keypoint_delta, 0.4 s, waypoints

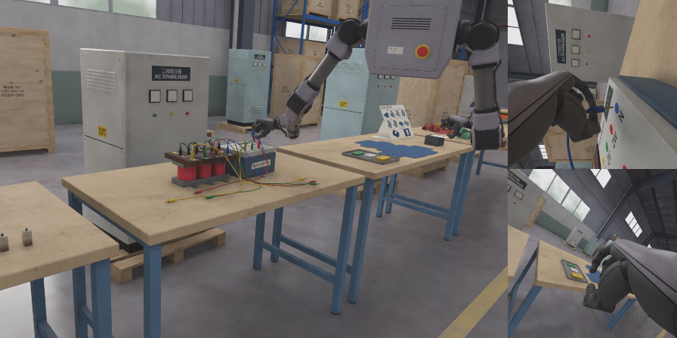R 929 268 1902, -21 80 57, -20 -60 77, 10, tips 15 29 108, 22 64 110, 5 43 75, -11 40 66, -27 38 59. L 17 382 2081, -72 64 -25, 52 26 -81, 1, tips 16 -34 108, 22 -55 110, 5 -45 62, -12 -43 55, -28 -40 51. Base. Camera 552, 2 26 97, 100 -7 0

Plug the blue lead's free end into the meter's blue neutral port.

R500500500499497503501503496t500500500i499500500m500500501r500500500l500500500 L499507498497499504502502497t502492497i500507496m500500500r500500500l500500500 B500500500
